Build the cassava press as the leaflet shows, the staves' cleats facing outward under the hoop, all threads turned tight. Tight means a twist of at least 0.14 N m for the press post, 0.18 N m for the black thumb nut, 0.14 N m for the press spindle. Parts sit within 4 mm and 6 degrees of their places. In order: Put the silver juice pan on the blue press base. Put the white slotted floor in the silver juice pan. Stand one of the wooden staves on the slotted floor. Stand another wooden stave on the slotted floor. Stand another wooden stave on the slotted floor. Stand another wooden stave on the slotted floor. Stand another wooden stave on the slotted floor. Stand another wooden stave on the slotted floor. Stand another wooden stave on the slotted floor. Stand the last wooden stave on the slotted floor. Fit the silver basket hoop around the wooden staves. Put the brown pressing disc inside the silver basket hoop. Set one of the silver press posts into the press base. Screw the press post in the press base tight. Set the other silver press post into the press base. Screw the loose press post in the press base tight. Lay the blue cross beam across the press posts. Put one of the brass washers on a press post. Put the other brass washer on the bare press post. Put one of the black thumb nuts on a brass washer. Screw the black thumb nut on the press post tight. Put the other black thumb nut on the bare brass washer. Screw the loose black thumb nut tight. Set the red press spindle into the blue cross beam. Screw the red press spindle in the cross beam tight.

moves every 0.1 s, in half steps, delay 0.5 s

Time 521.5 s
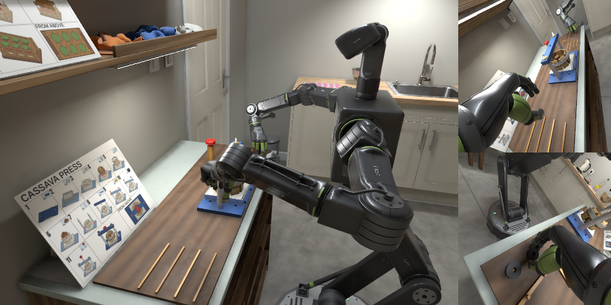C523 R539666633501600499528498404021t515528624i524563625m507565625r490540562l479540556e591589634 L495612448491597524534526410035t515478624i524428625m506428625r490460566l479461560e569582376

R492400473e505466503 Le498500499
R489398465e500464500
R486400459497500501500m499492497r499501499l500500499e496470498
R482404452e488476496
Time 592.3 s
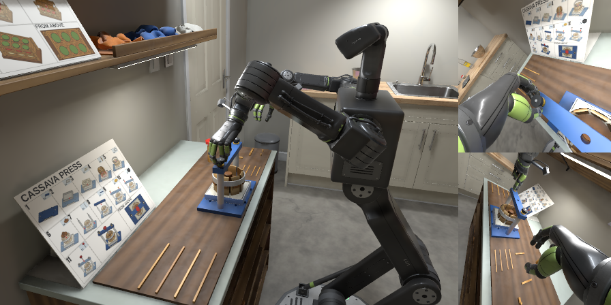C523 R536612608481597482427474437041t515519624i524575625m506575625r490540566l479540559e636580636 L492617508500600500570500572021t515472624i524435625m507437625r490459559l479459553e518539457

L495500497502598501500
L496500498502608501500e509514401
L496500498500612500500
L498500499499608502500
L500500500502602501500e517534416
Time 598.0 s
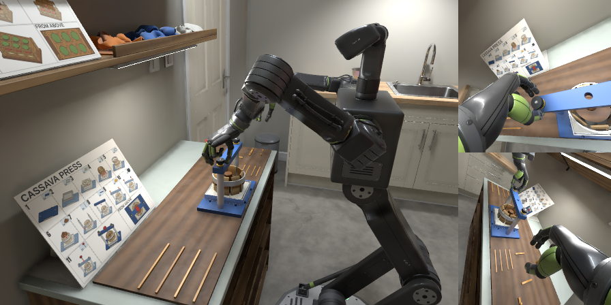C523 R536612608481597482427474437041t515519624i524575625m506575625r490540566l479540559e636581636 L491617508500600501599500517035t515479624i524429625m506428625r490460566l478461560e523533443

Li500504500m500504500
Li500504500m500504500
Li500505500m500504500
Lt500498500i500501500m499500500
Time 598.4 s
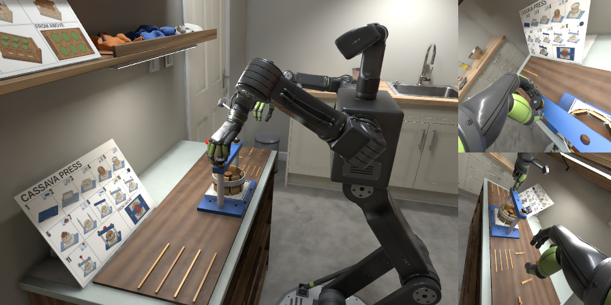C523 R536612608481597482427474437041t515519624i524575625m506575625r490540566l479540559e636581636 L491617509499600501570500571031t515479624i524433625m506433625r490460566l478461560e519538456

Lt500492499i499503499m500502499r500500498l501500499
L503498499500514500500t500487498i499505498m500504498r500500497l501500497
L503498499498540499500t501486497i499506498m500506498
L501498498498568499500t500486497i499508497m500508497r500500497l501500497
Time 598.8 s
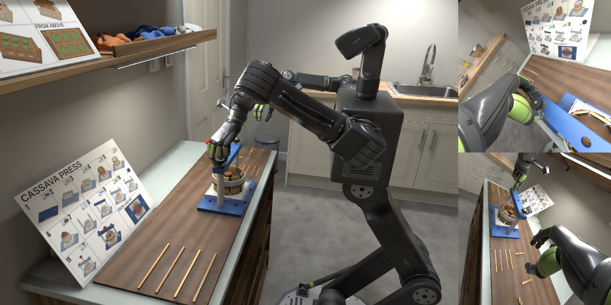C523 R536612608481597482427474437041t515519624i524575625m506575625r490540566l479540559e636581636 L491617508500600501570500572026t515479624i524438626m506437625r490460566l478461560e519539456

L501498498500592500500i499509497r500500497l501500498
L502498496502606501500l500500498
L504498497502610501500i498508498r500500497l500500498e512518396
L504498497500608500500
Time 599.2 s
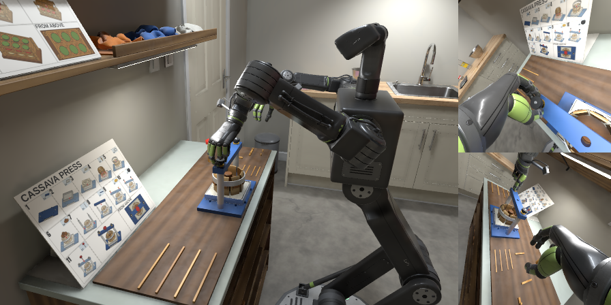C523 R536612608481597482427474437041t515519624i524575625m506575625r490540566l479540559e636581636 L491617508500600501572500569022t516476624i524439625m506438625r490460565l479461559e519539455

L504500497500602500500t499486497r500499497l500499498e515530411
L502500496502594501500
L503500495502584501500
L503500495500574500500m499508497r500499498l500499498
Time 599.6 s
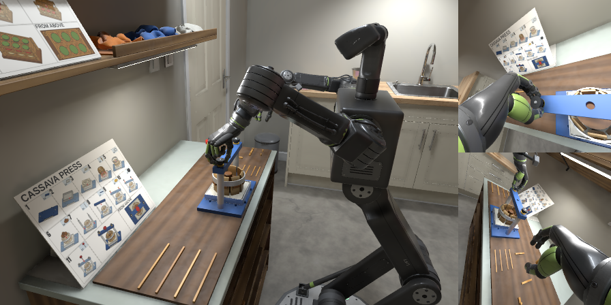C523 R536612608481597482427474437041t515519624i524575625m506575625r490540566l479540559e636581636 L491617509500600500599500514021t516475624i524440625m507438625r490460561l479461555e519540440

L503500495501570498500
L501500494501570498500e490558477
L501500494501570498500t498488497r499499499l500499499e482580484
L501500494501572498500e476588499
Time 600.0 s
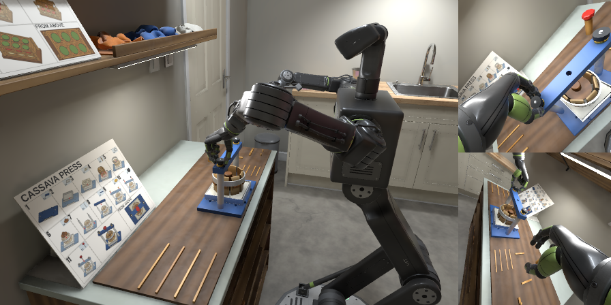C523 R536612608481597482427474437041t515519624i524575625m506575625r490540566l479540559e636581636 L491617509500600500581500442021t517475624i524439626m507438625r490459558l479460553e522546421

L501500494500582500500e470594518
L501500494500594500500e466586539
L499500493499602497500
L499500493499608497500
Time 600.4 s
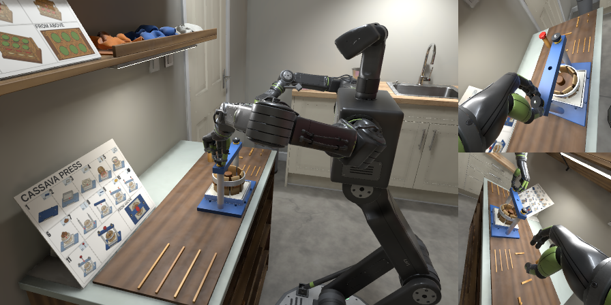C523 R536612608481597482427474437041t515519624i524575625m506575625r490540566l479540559e636581636 L492617509499600500540500408021t517474624i524439626m506438625r490459556l478459551e522554415

L499500493498610499500
Re500502500 L499500493498612499500e472494605
L498500495498612499500t497489497r500499500
L498500495498610499500e486482608
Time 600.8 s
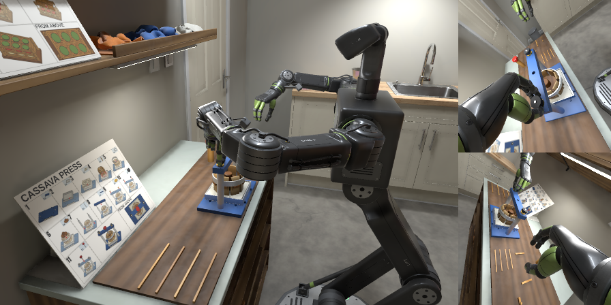C523 R536612608481597482427474437041t515519624i524575625m506575625r490540566l479540559e636580636 L492617509499600500481500402021t517474624i524438626m506438625r490458556l478458551e516573418

L497500496498612499500e499456601
L499500497498610499500t498490497i499509497e507440590
L499498497497578501500t499495499i500504499m500504499e509446564
L498498499497534501500t501500500i500499500m500499500
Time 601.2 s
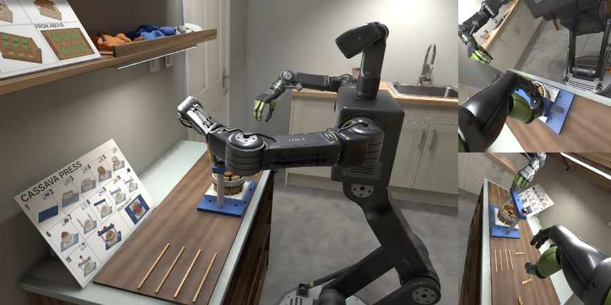C523 R536612608481597482427474437041t515519624i524575625m506575625r490540566l479540559e636580636 L492617509499600501416500446021t516474624i524438626m506437625r490458556l478458551e509576436

L498498499500506500500t500502500i499497500m500497500e505482512
L499500497500494500500t500504500i499495500m500496500e503488504
L501498498500476500500t499507500i500490499m500492499r500501502l500501501e501490494
L501498498500456500500t499502500i500490499m500492499r500501504l501503503
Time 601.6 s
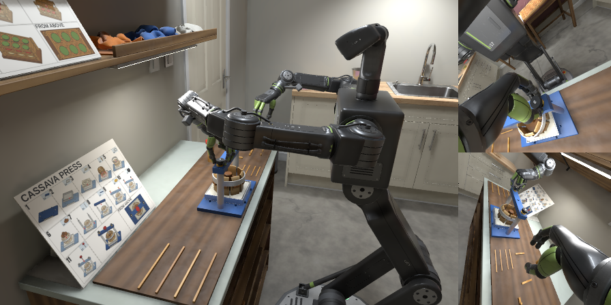C523 R536612608481597482427474437041t515519624i524575625m506575625r490540566l479540559e635581636 L492617509500600501403500524021t515474624i524439626m506437625r490457556l478458551e508569456

L502498496500430500500i500494499m500495499l500502504
L505498496500408500500i500499500m500499500r500501506l501502506
L503498495500392500500i500502500r500500504
L502498496500390500500r500500503l501500504e514496401
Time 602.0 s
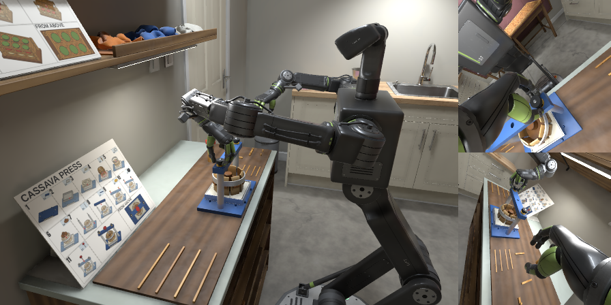C523 R536612608481597482427474437041t515519624i524575625m506575625r490540566l479540559e635581636 L492617509500600501407500537027t516476624i524435626m506434626r490457556l478458551e509564459

L503496499501388498500m500501500r500500502l500500502e523484401
L503496499503390499500l500500502
L501496498502390501500r500500502e538466414
L501498498502388501500r500501501
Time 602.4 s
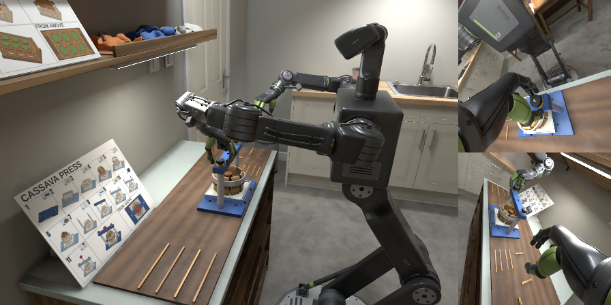C523 R536612608481597482427474437041t515519624i524575625m506575625r490540566l479540559e636581636 L492617509500600500401500489037t515479624i524426625m506427625r490459561l478460555e509564449

L501496498502398501500r500501501
L503496499502414501500e537430481
L503498499502422501500
L501498498502434501500e536408530
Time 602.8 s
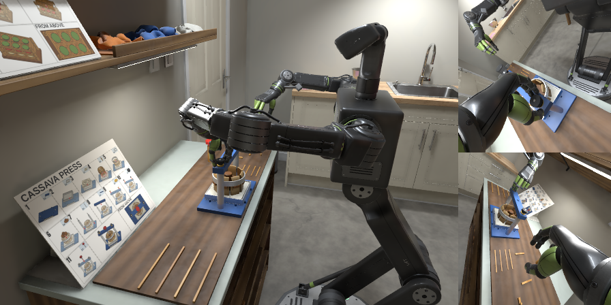C523 R536612608481597482427474437041t515519624i524575625m506575625r490540566l479540559e636581636 L492617509500600500440500420035t515478624i524428625m506428625r490459564l478461559e513562428

L501498498500446500500
L501498498500452500500
L502498496500454500500e528438551
L502498496500452500500e515468531
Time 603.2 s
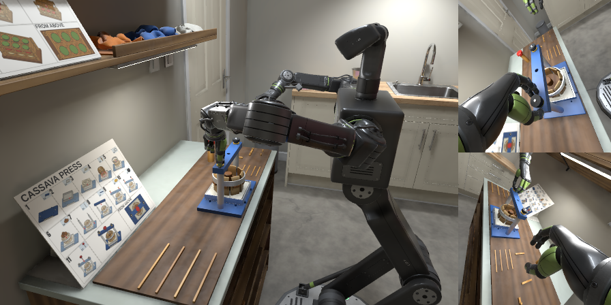C523 R536612608481597482427474437041t515519624i524575625m506575625r490540566l479540559e636581636 L492617509500600500510500400035t515478624i524428625m506428625r490460566l478461560e522550418

L500498496501446498500e502492517
L499496497500442500500e489508508
L499496497502438501500e478522507
L501498498502428501500e469530515
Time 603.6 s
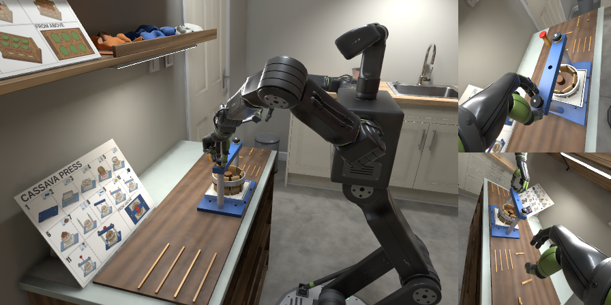C523 R536612608481597482427474437041t515519624i524575625m506575625r490540566l479540559e636581636 L492617509500600500551500414035t515478624i524428625m506428625r490460566l478461560e530530428

L501500498500410500500e457540534
L501498498500396500500e461528565
L502498496500390500500
L504498497498390499500t500496500i500504500m500504500e491494604
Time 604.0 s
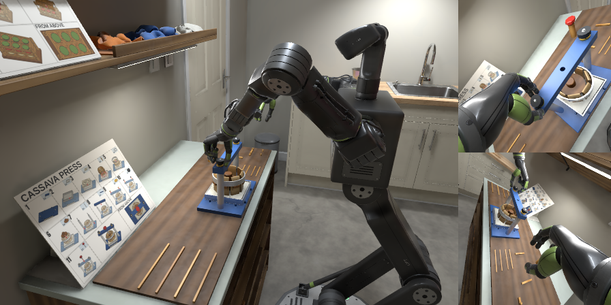C523 R536612608481597482427474437041t515519624i524575625m506575625r490540566l479540559e635581636 L492617509500600500579499439035t515478624i524428625m506428625r490460566l478461560e531527432

L504498497498390499500t500500501e486514592
L504498497500410500500t500501500i500504500m500504500e475540557
L503502495501452498500i500504500m500504500e475540521
L501502494499488497500i500504500m500504500
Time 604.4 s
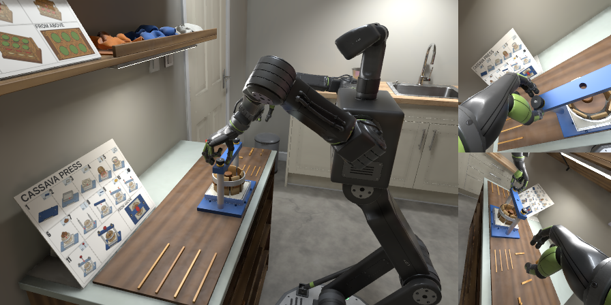C523 R536612608481597482427474437041t515519624i524575625m506575625r490540566l479540559e636581636 L491617508500600501600500498035t515478624i524428625m506428625r490460566l478461560e523534439

Li500504500m500504500
Li500504500m500504500
Li500504500m500504500
Li500504500m500504500
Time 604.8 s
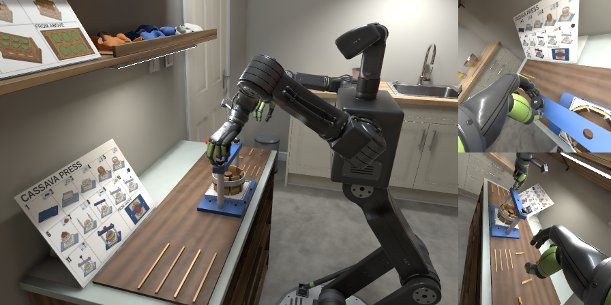C523 R536612608481597482427474437041t515519624i524575625m506575625r490540566l479540559e636581636 L492617509499600500574501568031t515478625i524432625m506432625r490460566l478461560e520537456

L501498498i500499500m500504500
Lt500496500i500501500m500501500
Lt501491499i499503499m500502499r500500498l501500498
Lt501487497i499506498m500504497r500500497
